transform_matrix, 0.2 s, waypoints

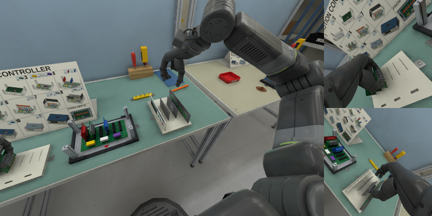R 442 -219 271, 0 0 -100, 94 34 0, 46, tips 15 16 124, 24 77 125, 6 78 125, -10 40 66, -21 40 60. L 479 425 54, 0 15 -99, -100 0 0, 20, tips 15 -22 124, 15 -71 125, 6 -44 70, -10 -40 62, -21 -39 56. Base. Camera 98 -31 505, 65 -29 -70, -38 -92 2
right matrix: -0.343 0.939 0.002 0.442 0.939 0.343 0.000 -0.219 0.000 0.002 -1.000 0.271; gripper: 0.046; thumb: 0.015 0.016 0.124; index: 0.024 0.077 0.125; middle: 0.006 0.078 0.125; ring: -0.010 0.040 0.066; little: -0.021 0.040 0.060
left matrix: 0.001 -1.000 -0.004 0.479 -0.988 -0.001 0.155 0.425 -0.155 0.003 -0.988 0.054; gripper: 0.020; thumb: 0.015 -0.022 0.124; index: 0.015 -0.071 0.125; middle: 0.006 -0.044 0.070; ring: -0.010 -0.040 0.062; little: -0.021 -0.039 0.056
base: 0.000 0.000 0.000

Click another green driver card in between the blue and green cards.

right matrix: -0.351 0.937 0.004 0.441 0.937 0.351 -0.002 -0.219 -0.003 0.003 -1.000 0.271; gripper: 0.047; thumb: 0.015 0.017 0.124
left matrix: 0.011 -1.000 0.001 0.480 -0.989 -0.010 0.144 0.426 -0.144 -0.002 -0.990 0.067; gripper: 0.006; thumb: 0.018 -0.051 0.115; index: 0.020 -0.043 0.115; middle: 0.006 -0.044 0.067; ring: -0.010 -0.040 0.059; little: -0.020 -0.039 0.054
